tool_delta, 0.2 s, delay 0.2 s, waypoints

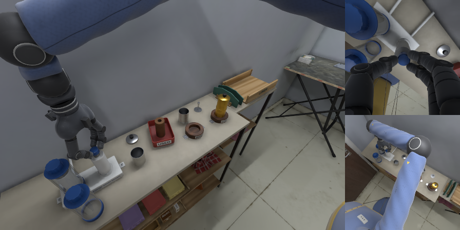R -281 440 313, 1 100 0, 26 0 97, 19, tips 0 -21 176, 15 20 178, -15 20 178. Base. Camera 620, -1 68 74, 100 1 0

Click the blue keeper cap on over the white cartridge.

R499499508500501500486t500511496i500491497m500493498 B500500500
